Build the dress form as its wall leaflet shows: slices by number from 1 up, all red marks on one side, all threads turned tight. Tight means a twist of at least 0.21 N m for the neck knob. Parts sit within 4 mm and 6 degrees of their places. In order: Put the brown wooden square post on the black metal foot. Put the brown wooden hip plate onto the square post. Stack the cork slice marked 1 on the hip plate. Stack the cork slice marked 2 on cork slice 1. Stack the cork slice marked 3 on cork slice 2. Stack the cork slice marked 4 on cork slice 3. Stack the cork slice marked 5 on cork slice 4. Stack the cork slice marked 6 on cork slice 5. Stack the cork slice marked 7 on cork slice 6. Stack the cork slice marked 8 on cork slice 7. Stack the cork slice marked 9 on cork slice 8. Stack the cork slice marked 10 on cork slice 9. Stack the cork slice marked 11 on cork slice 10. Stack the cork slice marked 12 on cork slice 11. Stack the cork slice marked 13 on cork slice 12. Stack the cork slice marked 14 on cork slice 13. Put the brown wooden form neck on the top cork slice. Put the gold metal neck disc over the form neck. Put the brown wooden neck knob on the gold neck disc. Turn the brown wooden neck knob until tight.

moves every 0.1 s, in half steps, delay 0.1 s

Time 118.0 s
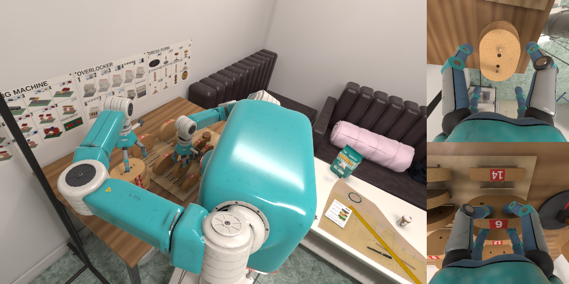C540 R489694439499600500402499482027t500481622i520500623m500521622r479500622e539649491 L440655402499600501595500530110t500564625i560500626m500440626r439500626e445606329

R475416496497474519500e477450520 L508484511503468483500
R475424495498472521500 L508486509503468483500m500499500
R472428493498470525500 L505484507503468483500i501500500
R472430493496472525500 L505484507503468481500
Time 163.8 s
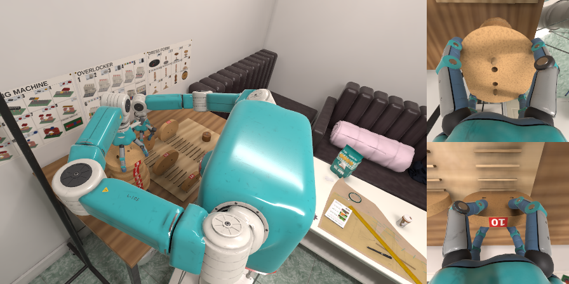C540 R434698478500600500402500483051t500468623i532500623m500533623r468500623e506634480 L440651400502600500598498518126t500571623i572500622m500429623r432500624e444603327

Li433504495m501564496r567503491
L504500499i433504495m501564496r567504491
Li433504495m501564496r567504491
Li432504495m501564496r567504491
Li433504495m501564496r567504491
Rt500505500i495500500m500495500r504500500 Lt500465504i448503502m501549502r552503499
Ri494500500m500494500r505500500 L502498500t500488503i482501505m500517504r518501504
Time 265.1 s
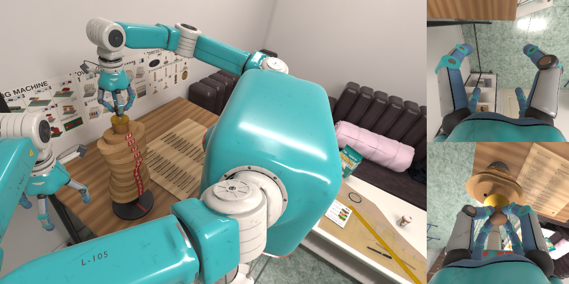C540 R439601402500600500587500549024t500483622i518500622m500520623r481500622e484562456 L423623330498600501598502520107t500560623i560500623m500440623r439500623e448572260

hold
hold
R502496498
hold
R502500498
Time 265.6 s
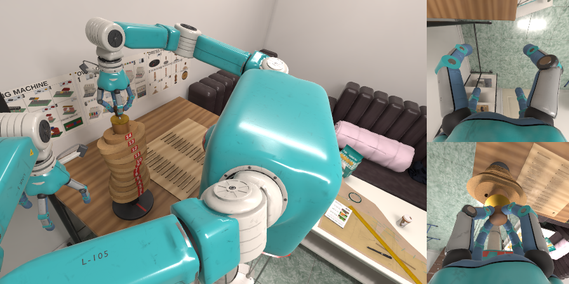C540 R439601401500600500587500549024t500483622i518500622m500520623r481500622e484562455 L423623330498600501598502520107t500560623i560500623m500440623r439500623e448572260

R502504498
R502506498t500526482i464501471r538501469
R502504500i464501471r538501469
R504504499i464501471m499460467r538501469
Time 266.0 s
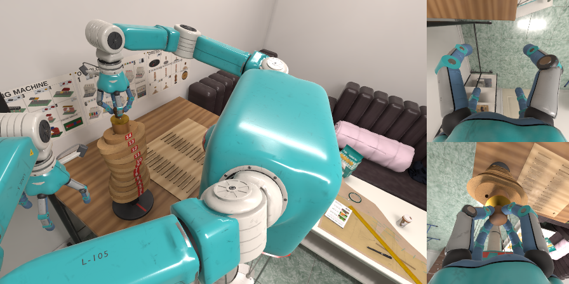C540 R438602401500600500587500549024t500483622i518500622m500520623r481500622e484563455 L423623330498600501598502520107t500560623i560500623m500440623r439500623e448572260

R504504499i464501471m499460467r538501469
R502506500i464501471m499460467r538501469
R502506500i464501472m499460468r538501469
R502504500i463501471m499460468r538501469
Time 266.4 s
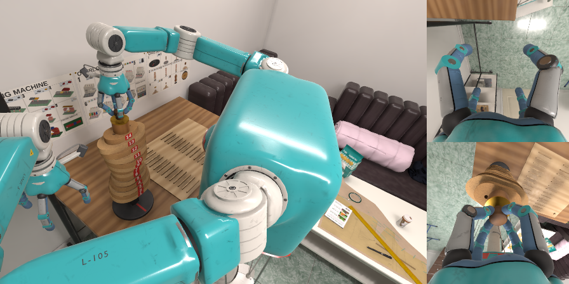C540 R439604401500600500587500549024t500483622i518500622m500520623r481500622e484564455 L423623330498600501598502520107t500560623i560500623m500440623r439500623e448572260

Ri463501471m499460468r538501469
Ri463501471m499460468r538501469
Ri464502471m499460468r538501469
Ri464502471m499460468r538502469
R502508500i464502471m499460468r538502469
R502510500500506500500i464502471m499460468r538502469
R500510502500544500500i464502472m499460468r538502469
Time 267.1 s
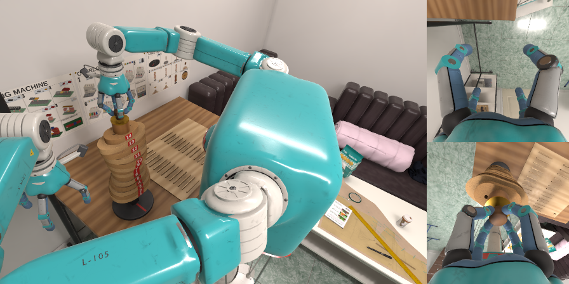C540 R439604401500600500587500549024t500483622i518500622m500520623r481500622e484564455 L423623330498600501598502520107t500560623i560500623m500440623r439500623e448572260

R500512502500584500500i464502472m499460468r538502469e501500504
R500510502500602498500i464502472m499460468r538502469e500496502
R502510502502606498500i463502472m499460469r538502470e503498504
R503510504502606498500i464502472m499460469r538502469e500500502
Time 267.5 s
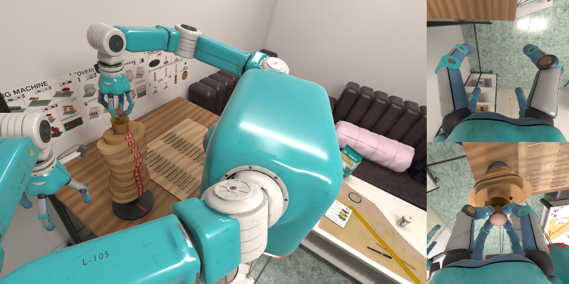C540 R439604401500600499599500490024t500483622i518500622m500520623r481500622e484563456 L423623330498600501598502520107t500560623i560500623m500440623r439500623e448572260

R502510502502606498500i464502472m499460469r538502469
R502510502500606498500i464502472m499460469r538502469
R502510502500606500500t500526483i463502472m499460469r538502470
R502510502502606498500i463502472m499460469r538502470
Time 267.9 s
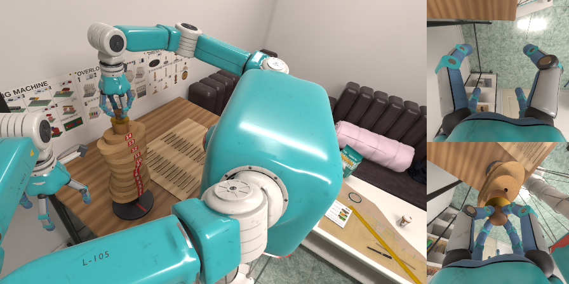C540 R439604401500600499570500429024t500483622i518500622m500520623r481500622e484562456 L423623330498600501598502520107t500560623i560500623m500440623r439500623e448572260

R504510499502606498500i464502472m499460468r538502469e500494498
R504510499502606498500i464502472m499460468r538502469
R502510500502606498500i464502472m499460468r538502469
R502510500500606498500i463502472m499460469r538502470
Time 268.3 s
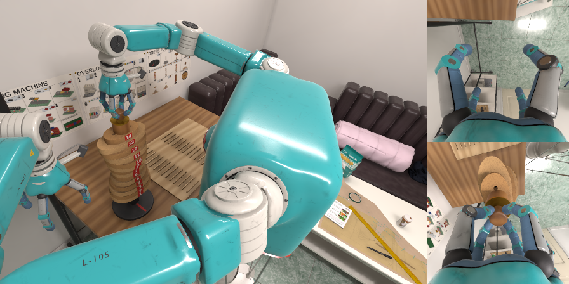C540 R439604401499600500498500400024t500483622i518500622m500520623r481500622e485561457 L423623330498600501598502520107t500560623i560500623m500440623r439500623e448572260

R502510500500606498500i463502472m499460469r538502470
R502510500499606496500i463502472m499460468r538502469e500494498
R502510500499606496500i463502472m499460468r538502469
R502510500502606498500i463502472m499460469r538502470
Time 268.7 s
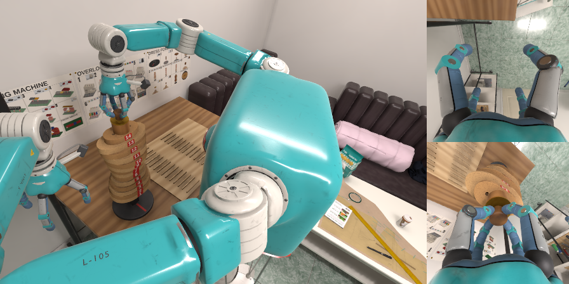C540 R439604401499600500427499432024t500483622i518500622m500520623r481500622e485559456 L423623330498600501598502520107t500560623i560500623m500440623r439500623e448572260

R502510500502606498500i463502472m499460469r537502470
R502510498500606498500i463502472m499460469r537502470
R500510500500606498500i463502472m499460469r537502470e502494502
R500510500500606498500i463502472m499460469r537502470e502492500
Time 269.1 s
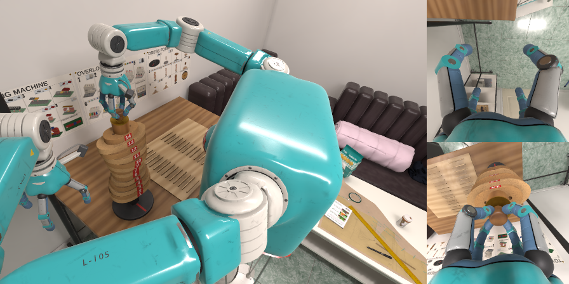C540 R439604401499600500401499514024t500483622i518500622m500520623r481500622e485558456 L423623330498600501598502520107t500560623i560500623m500440623r439500623e448572260

R500510500500606498500i463502471m499460468r537502470e500496498
R500510500500606498500i463503471m499460468r537502470e500496498
R500510500500606498500i463503471m499460468r537502469e499494496
R502510500500604498500i463503471m499460468r537502469e502494500
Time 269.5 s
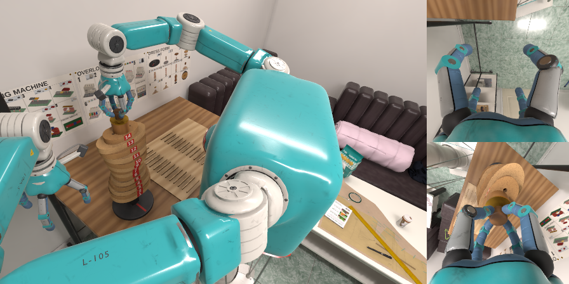C540 R439604401499600500434499575024t500483622i518500622m500520623r481500622e485555456 L423623330498600501598502520107t500560623i560500623m500440623r439500623e448572260

R500510502500606498500i463503471m499460468r537502470
R500510502500606498500i463503471m499460468r537502470
R500510502500598498500i463503471m499460468r537503470
R500510500500562498500i463503471m499460468r537503470
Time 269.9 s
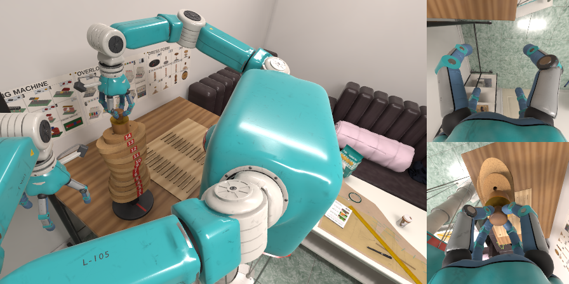C540 R439604401499600500515500599024t500483622i518500622m500520623r482500622e486553455 L423623330498600501598502520107t500560623i560500623m500440623r439500623e448572260

Ri463503471m499460468r537503470
Ri463503471m499460468r537503470
Ri463503471m499460468r537503470
R502508502t500520488i470502480m499467478r530502479
R502506502t500507497i488501495m500487495r512501495
R504502501t500499500i501500500m500501500r499500500
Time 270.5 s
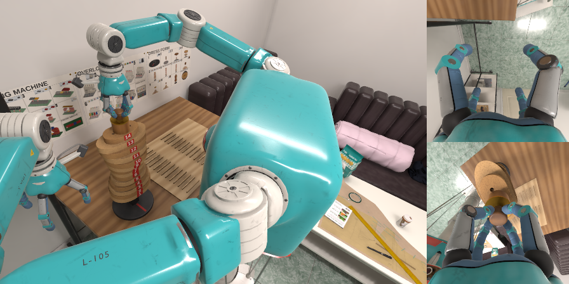C540 R439604401500600500533500594024t500483622i518500622m500520623r481500622e486552455 L423623330498600501598502520107t500560623i560500623m500440623r439500623e448572260

R504498499t500498500i502500500m500502500r499500500
R504496499500494500500t500497500i503500500m500502500r498500500
R504496499498456500500t500497500i503500500m500503500r497500500
R502496500498414500500t500495500i505500500m500504500r495500500e501504504
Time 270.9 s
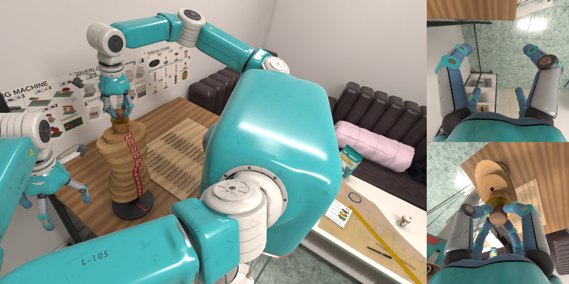C540 R439604401500600500527500596031t500479623i522500623m500523623r478500622e486552455 L423623330498600501598501520107t500560623i560500623m500440623r439500623e448572260

R502496500500396502500t500495500
R502496500500392502500m500502500
R502498500500392500500r499500501
R502498500500392500500r499500501
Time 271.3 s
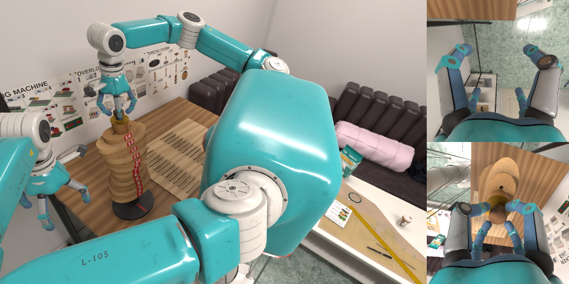C540 R439604401500600500460500592039t500474623i526500623m500526623r474500622e486554456 L423623330498600501598502520107t500560623i560500623m500440623r439500623e448572260

R502498500498392502500
R504498497498394502500e498506500
R504498499500392502500
R502496500500392502500
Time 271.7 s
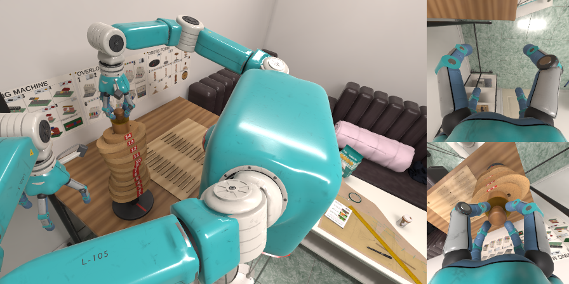C540 R439604401500600500403500524040t500474623i526500623m500527623r473500623e485557456 L423623330498600501598502520107t500560623i560500623m500440623r439500623e448572260

R502498500500392500500
R502498498500392500500e497506496
R502498500500392502500
R502496500500392502500
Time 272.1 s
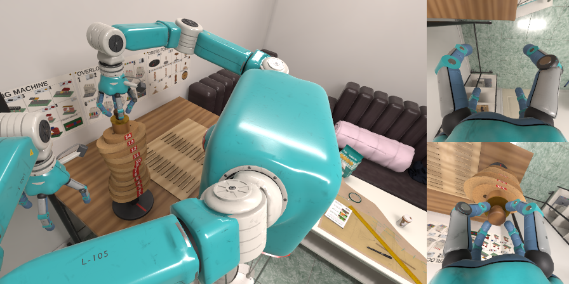C540 R439604401500600500417500444040t500474623i526500623m500527623r473500623e485559456 L423623330498600501598502520107t500560623i560500623m500440623r439500623e448572260

R502498500500392500500
R502498500500392500500e500504500
R502498500500394502500
R504496499500392502500
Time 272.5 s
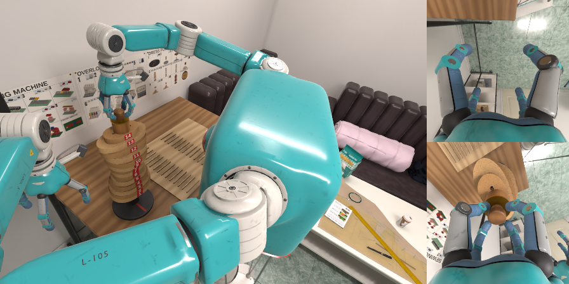C540 R439604401500600500474500403040t500474623i526500623m500527623r473500623e484560456 L423623330498600501598502520107t500560623i560500623m500440623r439500623e448572260

R504496499500392500500
R502498498498392500500
R502498498498392502500e500502502
R502496500500392502500
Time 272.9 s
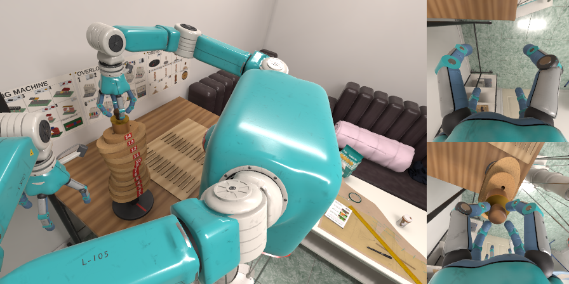C540 R439604401500600499562499421040t500474623i526500623m500527623r473500623e484563456 L423623330498600501598502520107t500560623i560500623m500440623r439500623e448572260

R502496500500392502500
R504498499500392502500
R502498500500392502500
R502498500500392500500e500502500
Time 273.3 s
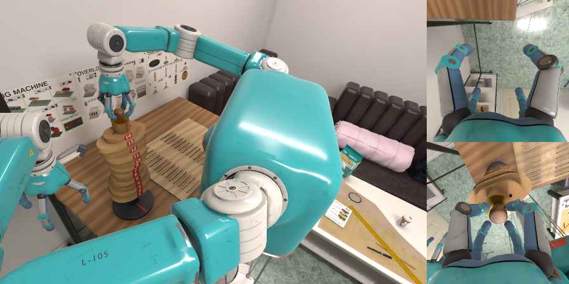C540 R439604401500600500600500492040t500474623i526500623m500527623r473500623e484563456 L423623330498600501598502520107t500560623i560500623m500440623r439500623e448572260

R502498500500394500500
R502496500498400500500
R504498499498436500500
hold
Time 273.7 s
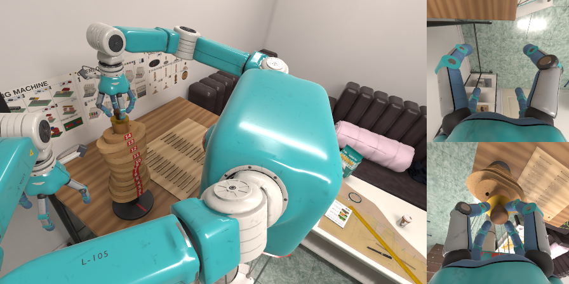C540 R439604401500600500582500557040t500474623i526500623m500527623r473500623e484564455 L423623330498600501598502520107t500560623i560500623m500440623r439500623e448572260

R502496500
hold
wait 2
Rt500504501i496500501m500495500r505500500
hold
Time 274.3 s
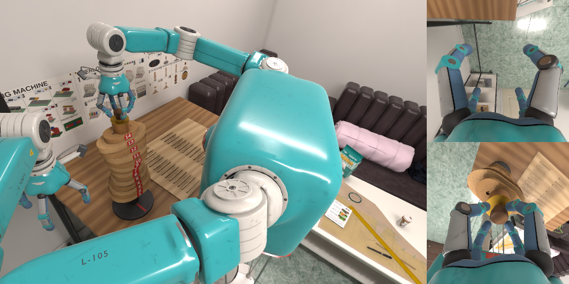C540 R439604401500600499576500565039t500474623i526500623m500527623r473500623e484565456 L423623330498600501598502520107t500560623i560500623m500440623r439500623e448572260

Rt500504500i495500500m500495500r506500500
Rt500505500i494500500m500495500r506500500
Rt500505500i494500500m500495500r506500500
Rt500503500i499500500m500495500r501500500
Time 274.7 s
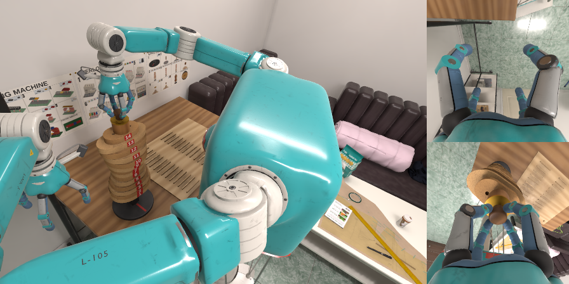C540 R439604401500600499576500565029t500479623i521500624m500521623r479500624e484565456 L423623330498600501598502520107t500560623i560500623m500440623r439500623e448572260

Rt500511494i483500491m500484492r517500491
Rt500522487i468500479m500469480r532500479
Rt500529479i460500467m500461467r540500467
Ri461500469m500462469
R502500500t500527481r538500469
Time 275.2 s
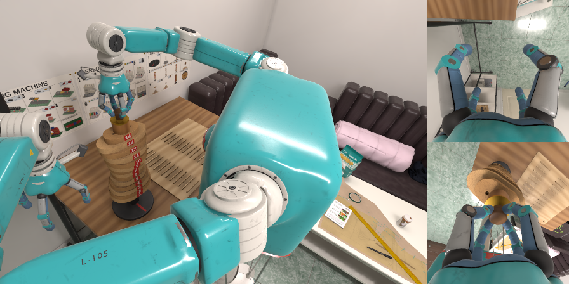C540 R439604401500600499576500565024t500482622i519500623m500519623r482500623e484565456 L423623330498600501598502520107t500560623i560500623m500440623r439500623e448572260

R502504500
R502508500
R502512500
R502514500502524500500
R502514500502568498500e500502500
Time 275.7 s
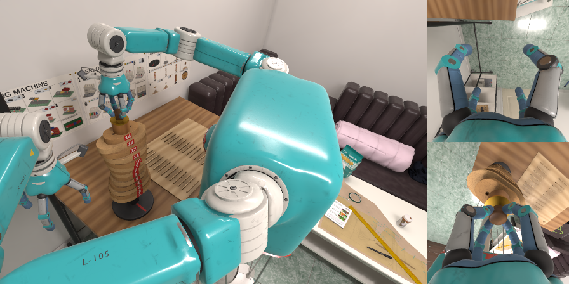C540 R439604401499600499578501563024t500482622i519500622m500519622r482500622e484565456 L423623330498600501598502520107t500560623i560500623m500440623r439500623e448572260

R502514502500598498500e501502504
R500514502500608498500e501504504
R500514502500608498500e500502502
R502514500502610498500
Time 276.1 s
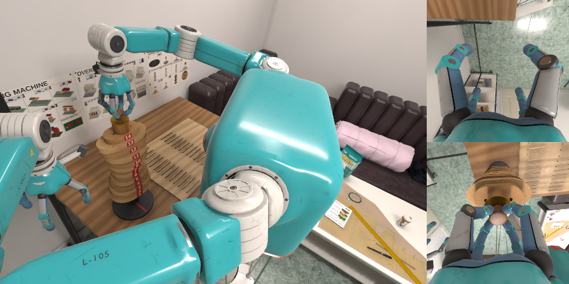C540 R439604401499600499600501507024t500482622i519500622m500519622r482500622e484564456 L423623330498600501598502520107t500560623i560500623m500440623r439500623e448572260

R502514500501610496500
R502514500499608496500
R502514502500608498500
R502514502502610498500e500498500
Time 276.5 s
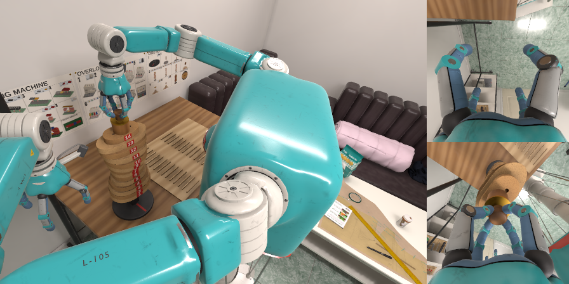C540 R439604401499600499565500424023t500482622i519500622m500519622r482500622e484563456 L423623330498600501598502520107t500560623i560500623m500440623r439500623e448572260

R502514500501610496500
R502512500500610498500
R502512500500610498500
R502514502499608496500
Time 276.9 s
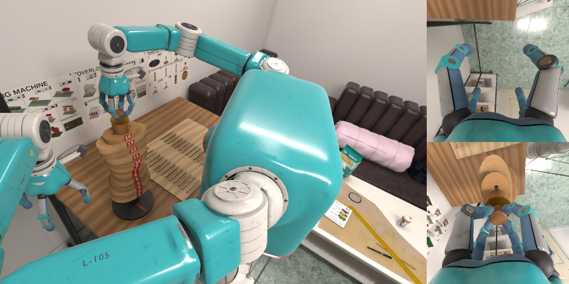C540 R439604401499600500489500401023t500482622i519500622m500519622r482500622e484562456 L423623330498600501598502520107t500560623i560500623m500440623r439500623e448572260

R502512500499608496500e500498500
R502512500500610498500e500498502
R500512502500610498500e500500502
R502512502500608498500e500500502
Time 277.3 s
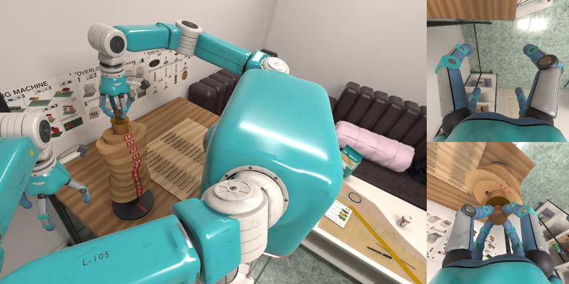C540 R439604401499600500420499440023t500482622i519500622m500519622r482500622e484560456 L423623330498600501598502520107t500560623i560500623m500440623r439500623e448572260

R502512502500610498500e500500502
R502512500499610496500e500498500
R502512500499608496500
R502512500500610498500
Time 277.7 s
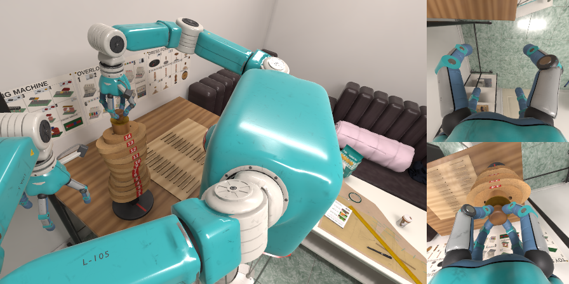C540 R439604401499600500400499508023t500482622i519500622m500519622r482500622e485558456 L423623330498600501598502520107t500560623i560500623m500440623r439500623e448572260

R502512502500610498500
R502512502500608498500
R500512500500608498500e502494500
R502512500500610498500e502492500
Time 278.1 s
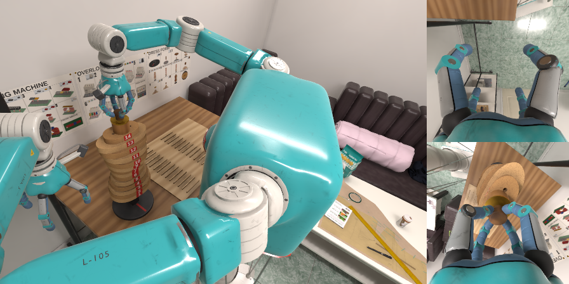C540 R439604401499600500446500584023t500482622i519500622m500519622r482500622e485557456 L423623330498600501598502520107t500560623i560500623m500440623r439500623e448572260

R502512500500610498500r537500471e502494502
R502512500500608498500
R500512502500586498500
R502512502500542498500
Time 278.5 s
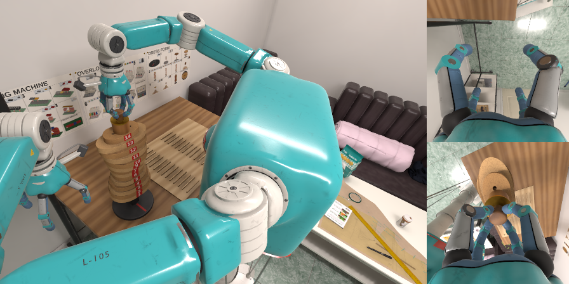C540 R439604401499600500522500597023t500482622i519500622m500519622r482500622e486554456 L423623330498600501598502520107t500560623i560500623m500440623r439500623e448572260

R502512500
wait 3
R502508500t500515493i478500488m500478488r522500489
R502504500t500499500i499500500m500499500r501500500
R502500500t500499500i501500500m500501500r499500500
R502498500500494500500t500498500i502500500m500502500r498500500
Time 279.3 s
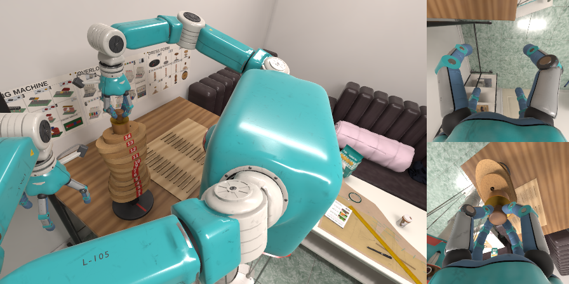C540 R439604401500600500532500595025t500481622i520500623m500519623r481500623e486554456 L423623330498600501598502520107t500560623i560500623m500440623r439500623e448572260

R502498500500456500500t500497500i503500500m500503500r497500500
R504498499500414500500t500495500i505500500m500505500r495500500
R504498499500394502500t500495500i505500500m500505500r495500500
R502496498498392502500t500497500e498506500
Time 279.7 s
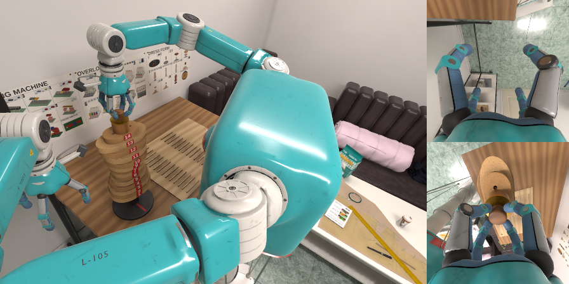C540 R439604401500600500509500600031t500477623i523500623m500522623r478500623e485555456 L423623330498600501598502520107t500560623i560500623m500440623r439500623e448572260

R502496498500392500500
R502496500500392500500
R502498500500392500500
R502498500498392502500e498508502
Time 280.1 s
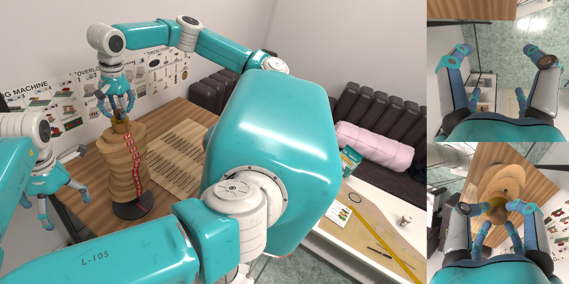C540 R439604401500600500426500568040t500474623i527500623m500526623r474500623e485557456 L423623330498600501598502520107t500560623i560500623m500440623r439500623e448572260

R502498500498392502500t500500501
R502498500500392502500
R504498499500392500500
R502496500500392500500e500504500
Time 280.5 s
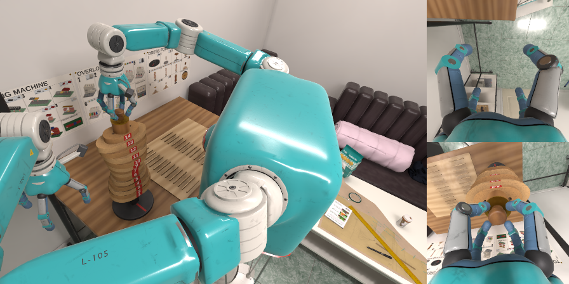C540 R439604401500600500400500492040t500473623i527500623m500527623r474500623e485560456 L423623330498600501598502520107t500560623i560500623m500440623r439500623e448572260

R502498500500392502500
R502498500500392502500
R504498499500392500500
R502496500500392500500
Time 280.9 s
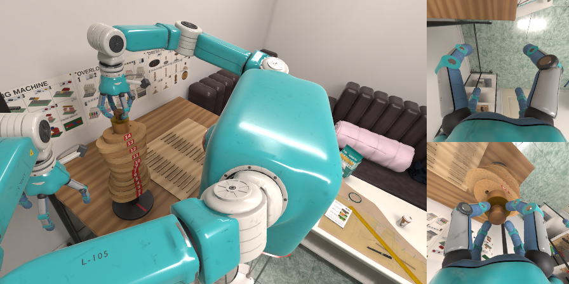C540 R439604401500600500438500421040t500474623i527500623m500527623r474500623e484561456 L423623330498600501598501520107t500560623i560500623m500440623r439500623e448572260

R502498498500392502500e500502500
R502498498500392502500
R504496499500392502500
R504496499498390500500
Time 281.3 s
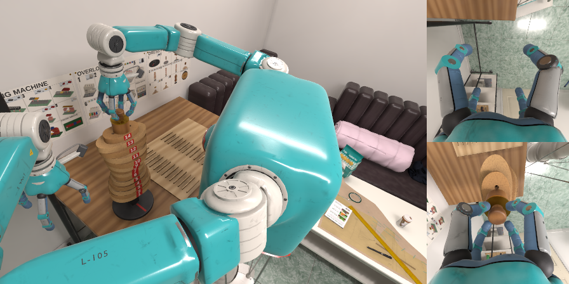C540 R439604401500600500505500400040t500474623i527500623m500527623r474500623e484562456 L423623330498600501598502520107t500560623i560500623m500440623r439500623e448572260

R502498500498392500500e500500500
R502498500500392502500
R502496500500392502500
R502496498500392502500
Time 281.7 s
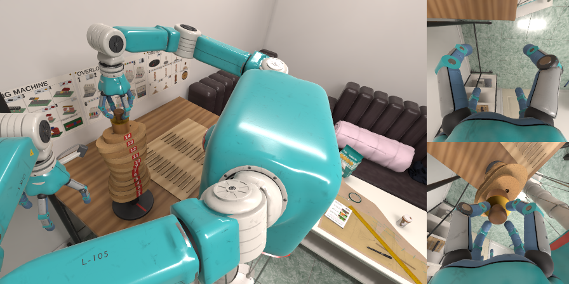C540 R439604401500600500583500444040t500474623i527500623m500527623r474500623e484563456 L423623330498600501598501520107t500560623i560500623m500440623r439500623e448572260

R502498500500392502500
R502498500500392500500
R502498500500394500500e500500500
R502498500498400502500
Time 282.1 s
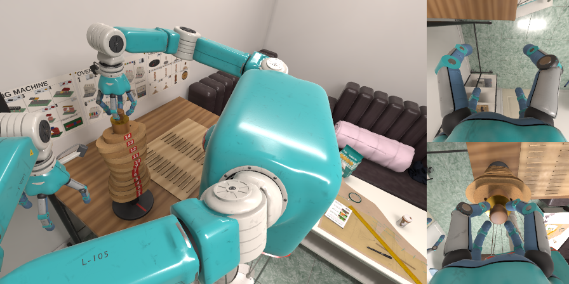C540 R439604401500600500599500514040t500474623i527500623m500527623r474500623e484565455 L423623330498600501598502520107t500560623i560500623m500440623r439500623e448572260

R504496499498438502500
R504498499500478500500
R502496500
hold
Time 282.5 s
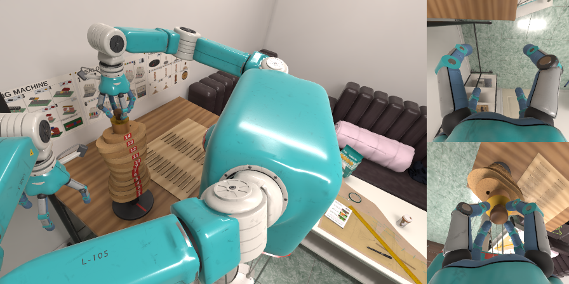C540 R439604401500600500575500566040t500474623i527500623m500527623r474500623e484565456 L423623330498600501598502520107t500560623i560500623m500440623r439500623e448572260

hold
hold
Rt500506500i495500500m500496500r505500500
R502498500
Rt500506500i495500500m500496500r505500500
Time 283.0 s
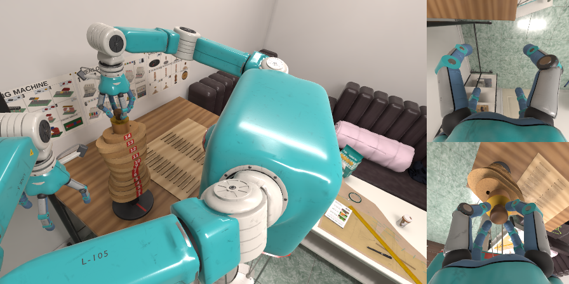C540 R439604401500600500575500566035t500477624i525500623m500525623r476500623e484565455 L423623330498600501598502520107t500560623i560500623m500440623r439500623e448572260

Rt500506500i495500500m500495500r505500500
Rt500506500i495500500r505500500
Rt500501499i499500500m500501500r505500500
Rt500508496i490500496m500490496r509500496
Rt500519489i474500485m500473485r525500485
